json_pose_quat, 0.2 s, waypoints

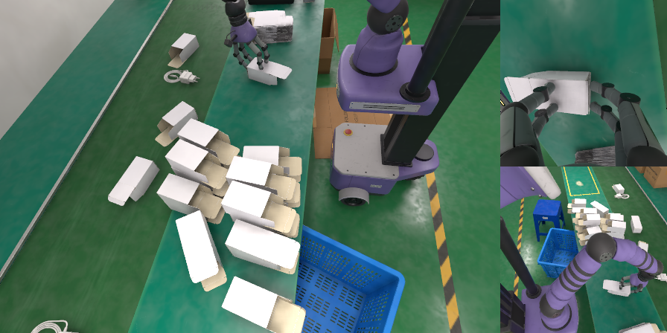R 491 63 805, -18 7 -98, 92 -35 -19, 51, tips 18 -50 147, 18 17 148, -18 17 147, -18 -50 146. Camera 252 905 1453, 20 -51 -84, -97 -19 -12
{"arm": {"position": [0.491, 0.063, 0.805], "rotation": [0.078, -0.820, -0.565, 0.055], "gripper": 0.051, "thumb": [0.018, -0.050, 0.147], "index": [0.018, 0.017, 0.148], "middle": [-0.018, 0.017, 0.147], "ring": [-0.018, -0.050, 0.146]}}

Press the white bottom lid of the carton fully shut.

{"arm": {"position": [0.490, 0.064, 0.800], "rotation": [0.068, -0.821, -0.566, 0.046], "gripper": 0.050, "index": [0.018, 0.016, 0.147], "ring": [-0.018, -0.051, 0.147]}}
